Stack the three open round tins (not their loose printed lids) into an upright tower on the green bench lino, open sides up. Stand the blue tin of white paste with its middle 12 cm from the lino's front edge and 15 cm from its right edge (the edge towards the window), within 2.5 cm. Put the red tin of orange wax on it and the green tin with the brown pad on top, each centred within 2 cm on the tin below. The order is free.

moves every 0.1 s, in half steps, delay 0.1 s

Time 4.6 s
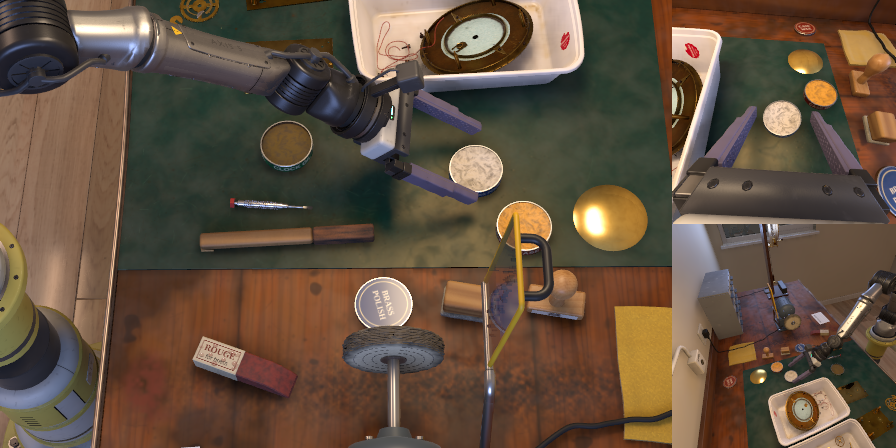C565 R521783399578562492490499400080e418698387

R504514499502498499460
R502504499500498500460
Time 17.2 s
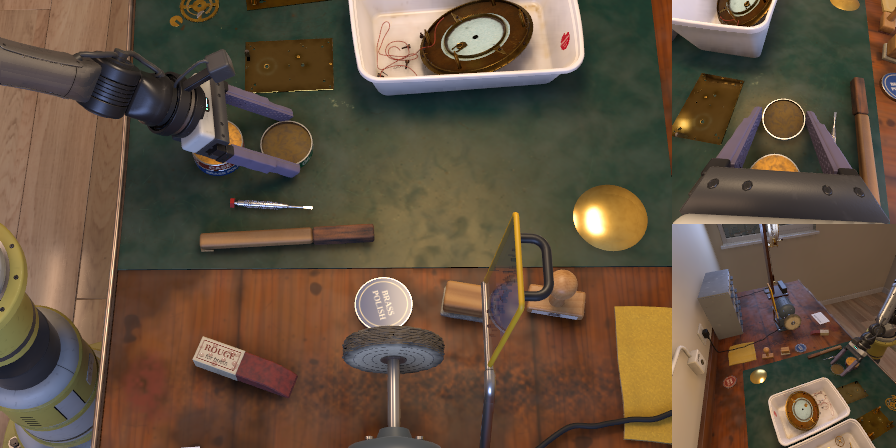C565 R467786409571570509513500401060e379689379

R500502500500500500490
R500502500500500500490
R500502500500500500490
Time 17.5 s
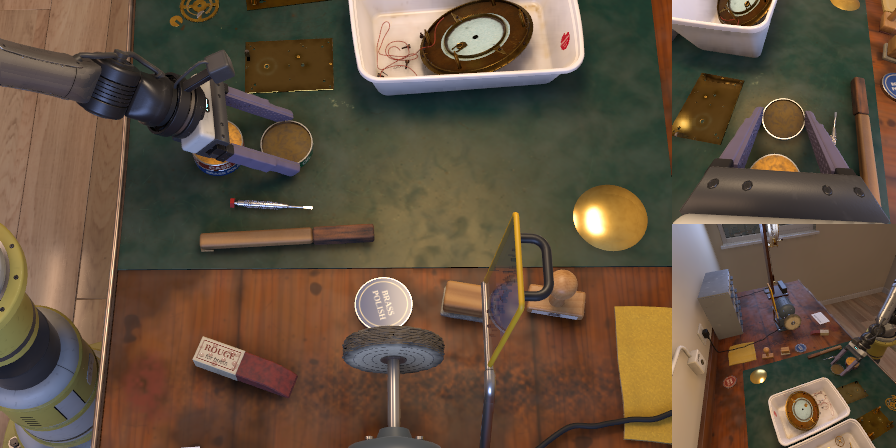C565 R467786409571570509513500401060e379689379

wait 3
R498478501
R497452500
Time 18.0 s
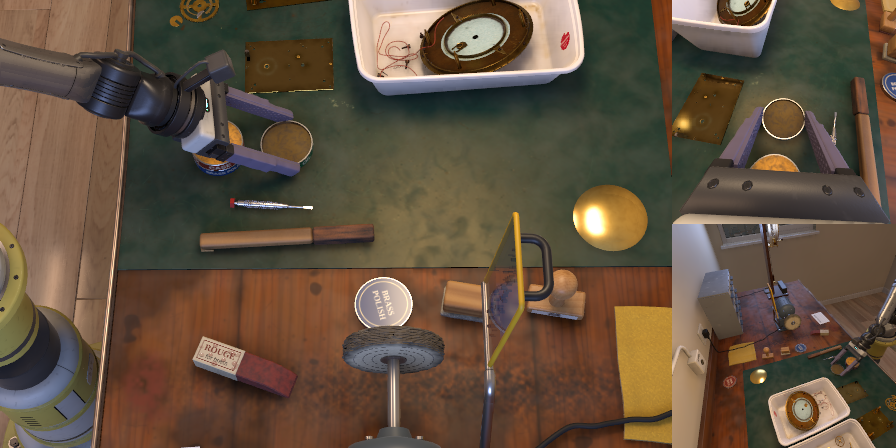C565 R467786409571570509513500401060e379688379

R493428500
R484422499
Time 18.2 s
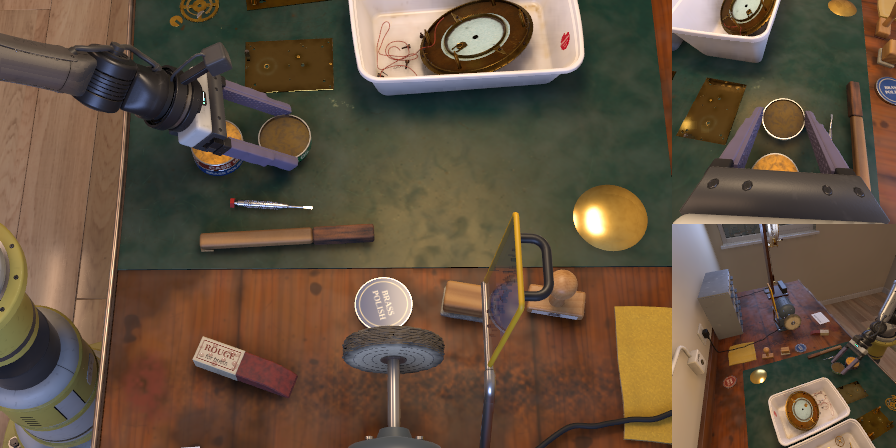C565 R467781409571570509513500401060e378685378

R464448499
R446480498
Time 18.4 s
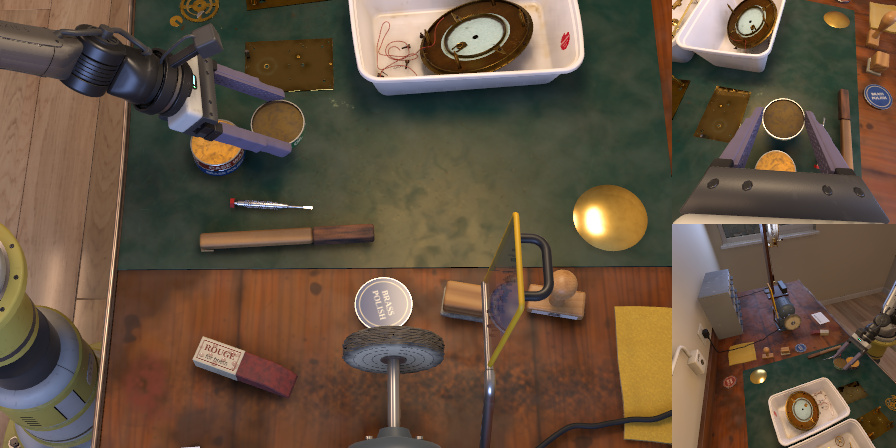C565 R464771409571570509513500401060e373676375

R447500500500500500500
R457510500
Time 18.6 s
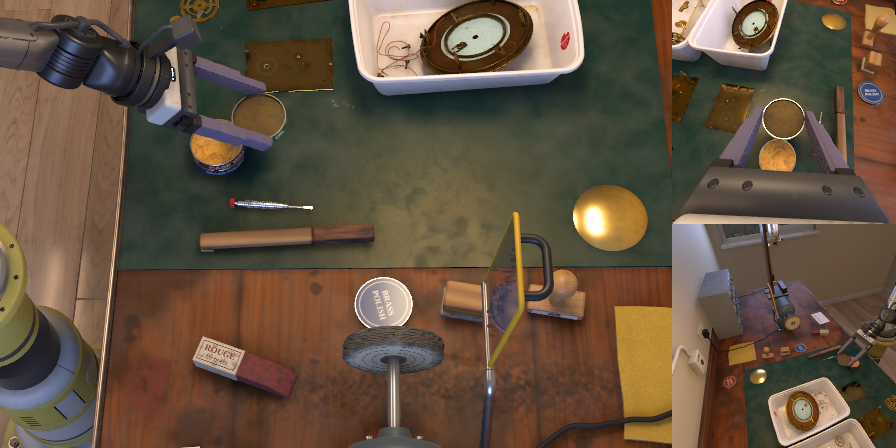C565 R459770409571570509513500401060e370676374

R476508498
hold
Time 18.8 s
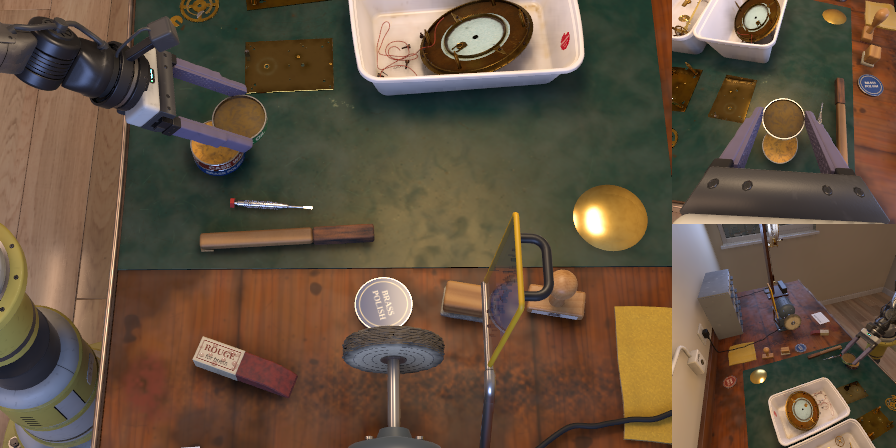C565 R453771409571570509513500401060e367676372

R500502500
hold
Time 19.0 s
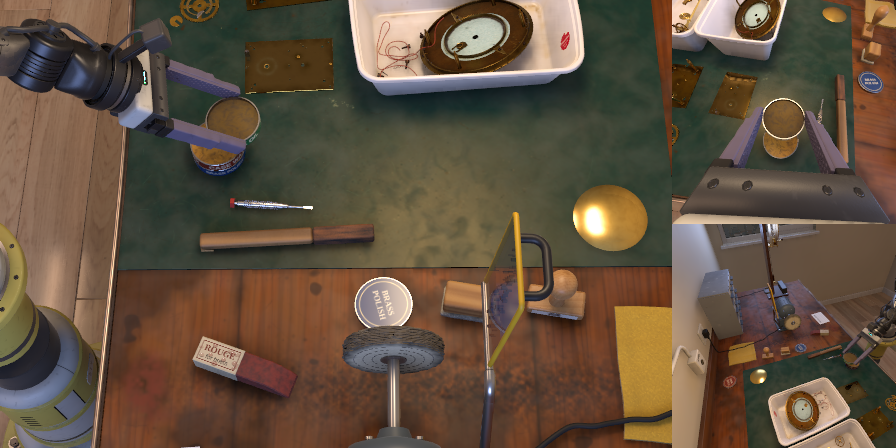C565 R453771408571570509513500401060e367676372

R497502500
R483508498
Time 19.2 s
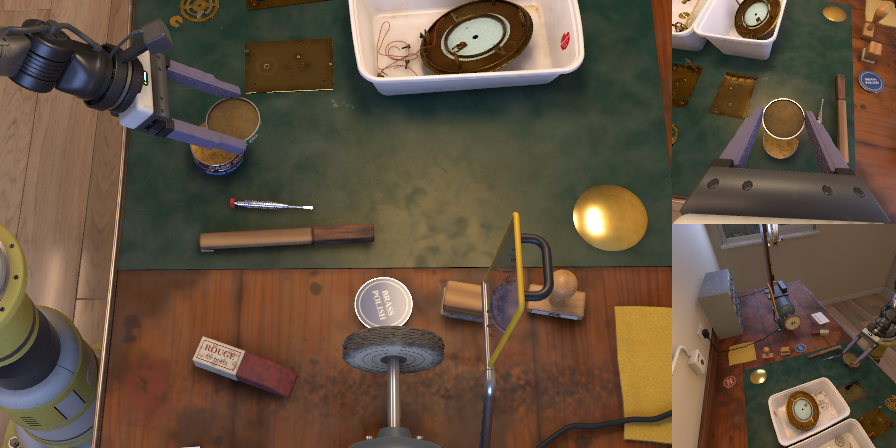C565 R453772408571570509513500401060e367676372

R470518497
R472526499
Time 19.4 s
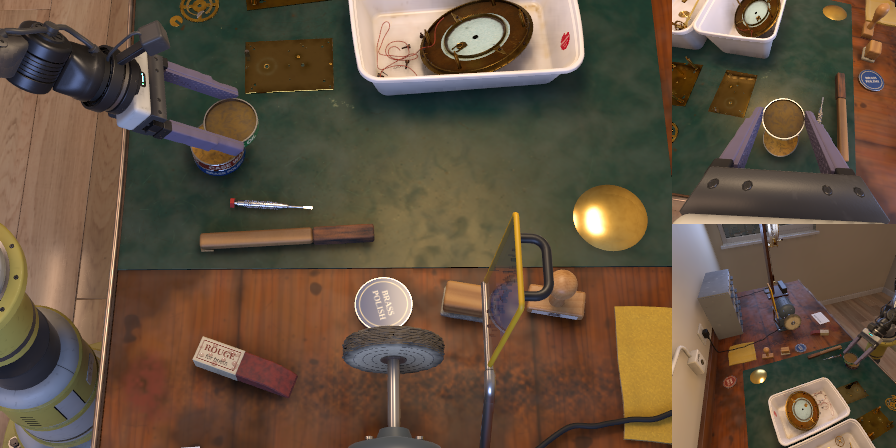C565 R450773408571570509513500401060e365677371

R480530497
R489524498
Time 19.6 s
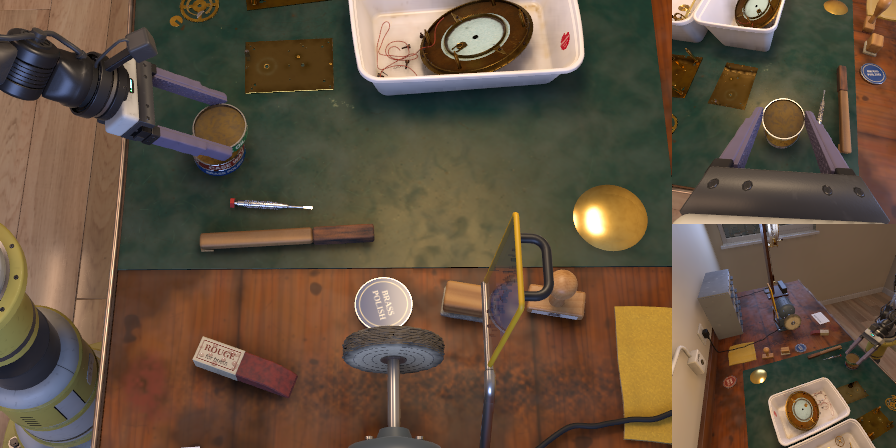C565 R448775408571570509513500401060e365678370

R497518500500500500520
R500510500
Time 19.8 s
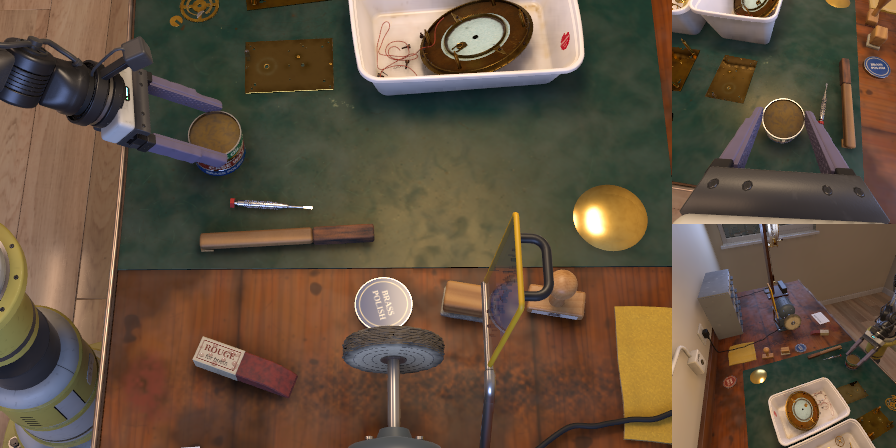C565 R447778408571570509513500401060e365680370

hold
hold
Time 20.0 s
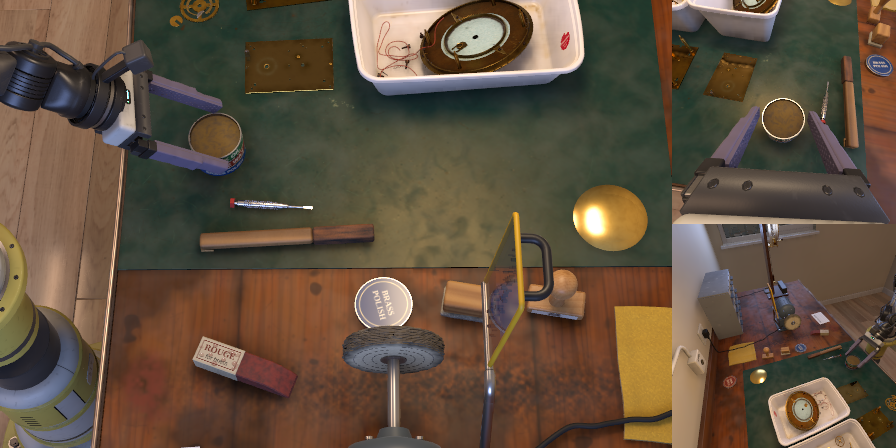C565 R447780408571570509513500401080e365681371

hold
hold
R497478500
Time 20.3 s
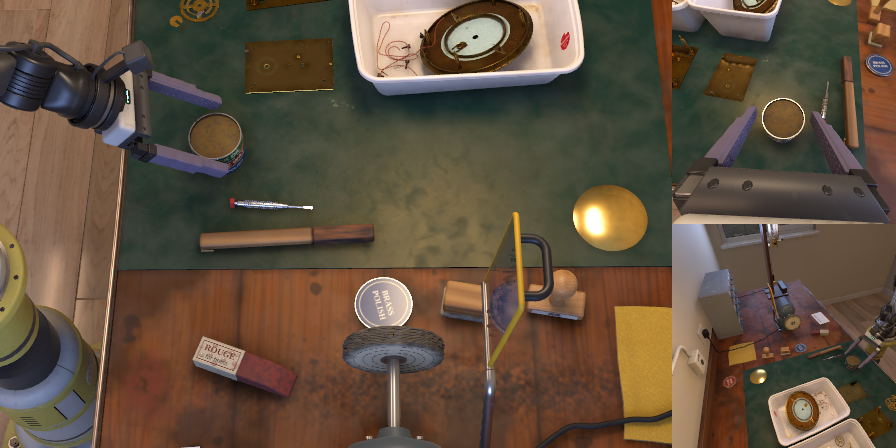C565 R447779408571570509513500401080e365681371

R492454499500500503500
R487440500
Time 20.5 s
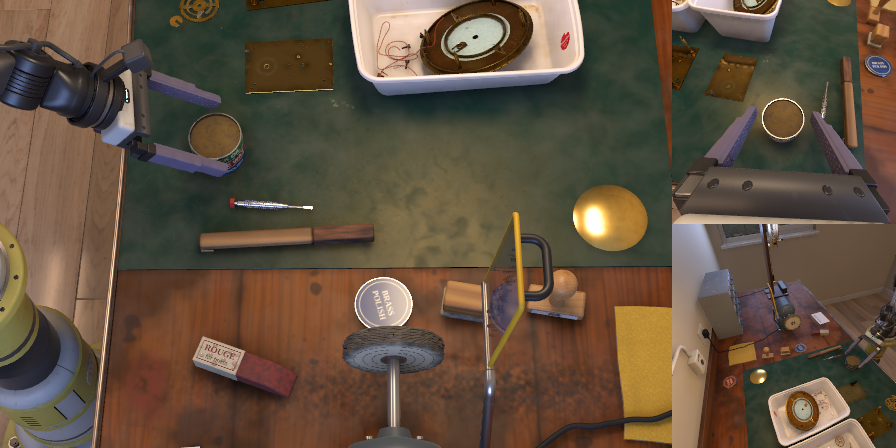C565 R446777408571570509513500401080e364680370

R486436498499500506500
R485438496499500506500
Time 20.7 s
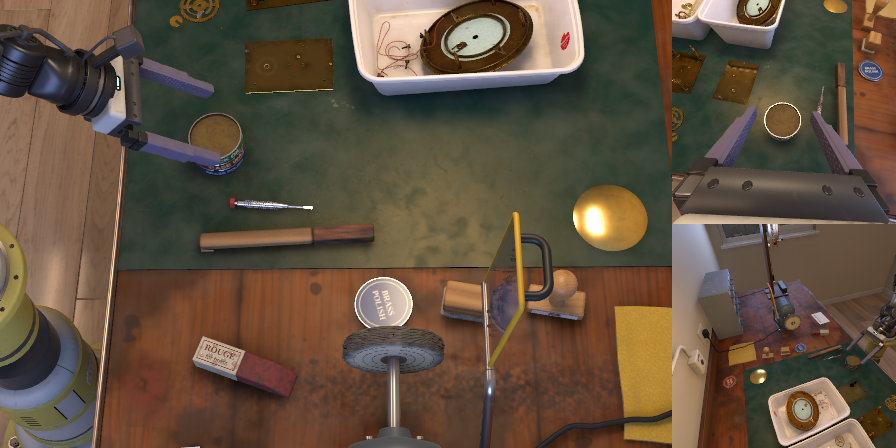C565 R444769408570571509513500401080e360672367

R486444498499500506500
R487454500
